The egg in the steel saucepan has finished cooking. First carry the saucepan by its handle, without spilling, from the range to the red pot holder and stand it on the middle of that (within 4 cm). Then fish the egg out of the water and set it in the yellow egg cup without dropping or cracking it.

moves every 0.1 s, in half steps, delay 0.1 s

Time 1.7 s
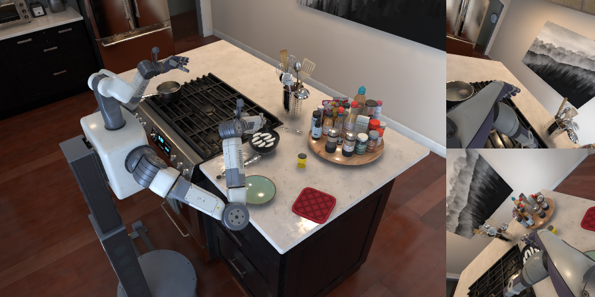C540 R514714560487526596596529506096t515488623i521606624m504606625r487607622l472604602e494751452 L440701658593534511510504401096t515512623i521394624m504394625r487393622l472396602e352755639

hold
B500505498
B500518493
B500534486
B501544482
B500543483
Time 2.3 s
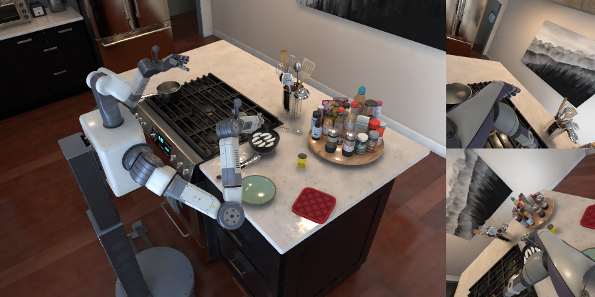C540 R509714564490526596596529502096t515488623i521606624m504606625r487607622l472604602e486751458 L439701665594534508507504400096t515512623i521394624m504394625r487393622l472396602e350755649

B499532488
B500515494
hold
B500499500
B499500499
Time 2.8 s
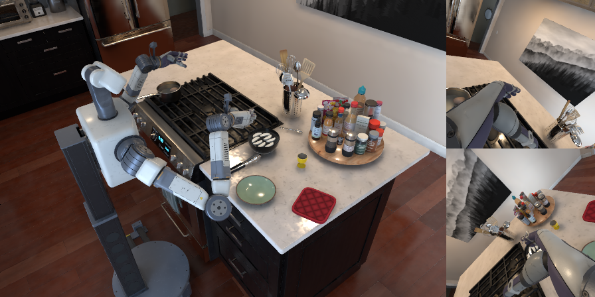C540 R506714568492526596596529500096t515488623i521606624m504606625r487607622l472604602e479751462 L438701671594534506504504400096t515512623i521394624m504394625r487393622l472396602e348755656

B499503499
B500505498
B500507498
B500507497
B500508497
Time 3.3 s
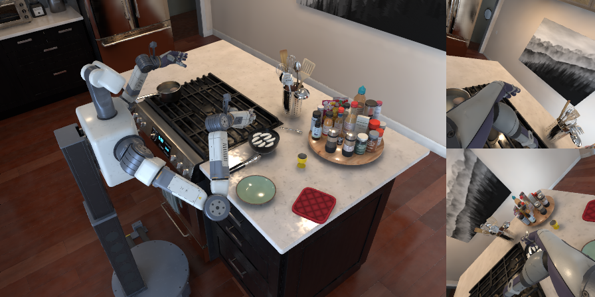C540 R504714570493526596596529499096t515488623i521606624m504606625r487607622l472604602e477751464 L437701673594534505504504400096t515512623i521394624m504394625r487393622l472396602e348755659

B499508497
B499509497
B500509496
B500510496
B499511495
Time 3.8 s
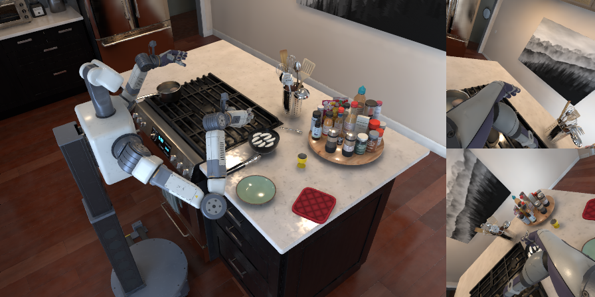C540 R502714572494526596596529498096t515488623i521606624m504606625r487607622l472604602e474751466 L436701676594534504503504400096t515512623i521394624m504394625r487393622l472396602e347755663

B499511495
B499511496
B499511496
B500511496
B500511495
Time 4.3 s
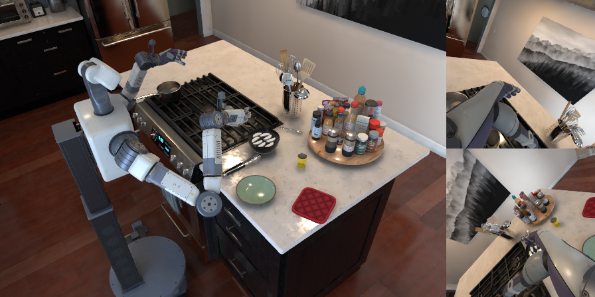C540 R499713575496526596596529497096t515488623i521606624m504606625r487607622l472604602e470751469 L435701679594534502501504400096t515512623i521394624m504394625r487393622l472396602e346755668

B499510496
B499510496
B499510496
B499510496
B499509496
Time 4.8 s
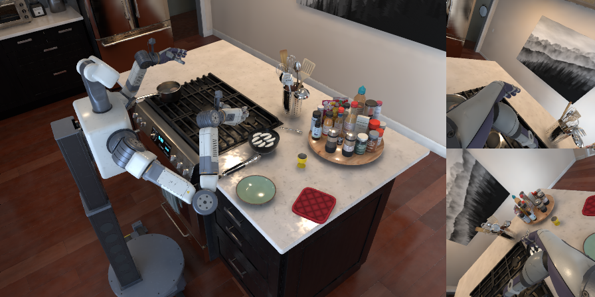C540 R496713577497526596596529495096t515488623i521606624m504606625r487607622l472604602e465751472 L434701682594534501499504400096t515512623i521394624m504394625r487393622l472396602e345755672

B499508497
B499508497
B500507497
B500506497
B499504498
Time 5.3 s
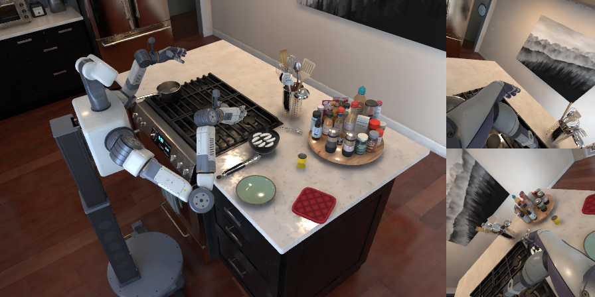C540 R495714579498526596596529494096t515488623i521606624m504606625r487607622l472604602e463751474 L434701685594534500498504400096t515512623i521394624m504394625r487393622l472396602e344755676

B499504499
hold
hold
B500500499
hold
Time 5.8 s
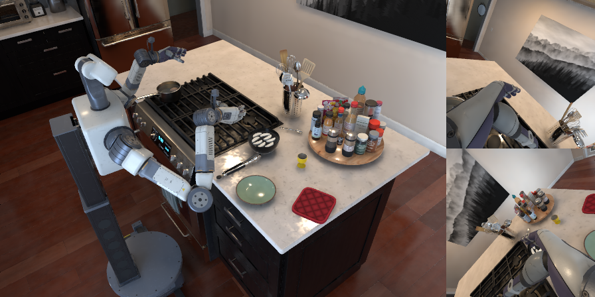C540 R494714579498526596596529494096t515488623i521606624m504606625r487607622l472604602e462751474 L434701685594534499498504400096t515512623i521394624m504394625r487393622l472396602e344755676

B500501500
hold
B500502499
hold
B499503499
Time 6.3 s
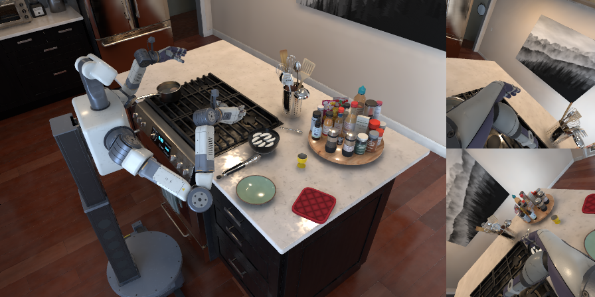C540 R494714579499526597596529494096t515488623i521606624m504606625r487607622l472604602e461751474 L434701686594534499498504400096t515512623i521394624m504394625r487393622l472396602e344755677

hold
B500503499
B500503498
B500504498
B500504499
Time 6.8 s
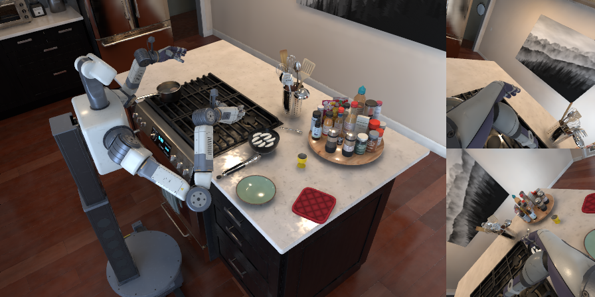C540 R493714580499526597595529493096t515488623i521606624m504606625r487607622l472604602e460751475 L434701687594534499497504400096t515512623i521394624m504394625r487393622l472396602e343755678

B499504499
B499504498
B500504498
B500505498
B499505498
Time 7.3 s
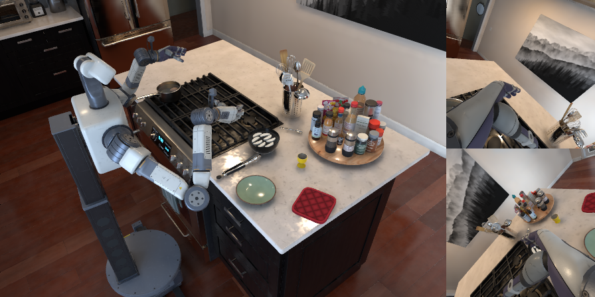C540 R492714581500526597595529493096t515488623i521606624m504606625r487607622l472604602e458751476 L433701688594534498497504400096t515512623i521394624m504394625r487393622l472396602e343755680

B499505498
B499505498
B499506498
B500506498
B500505498
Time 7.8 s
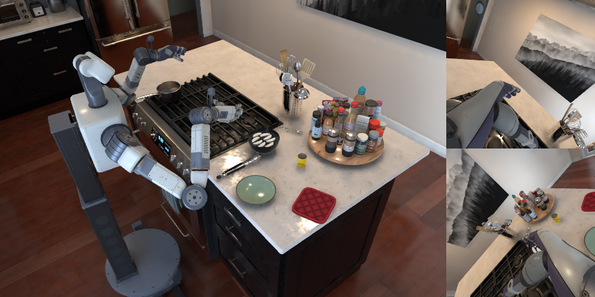C540 R491713582500526597595529492096t515488623i521606624m504606625r487607622l472604602e456751478 L432701690594534498496504400096t515512623i521394624m504394625r487393622l472396602e342755683

B499505497
B499506497
B499506498
B499506498
B499505498
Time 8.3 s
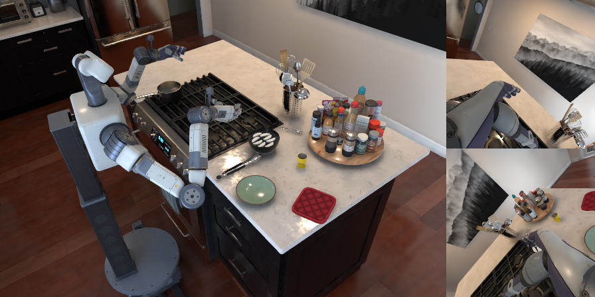C540 R489714583501526597595529491096t515488623i521606624m504606625r487607622l472604602e454751480 L432701691594534497495504400096t515512623i521394624m504394625r487393622l472396602e342755685

B499505498
B500505498
B500506498
B499505498
B499505498
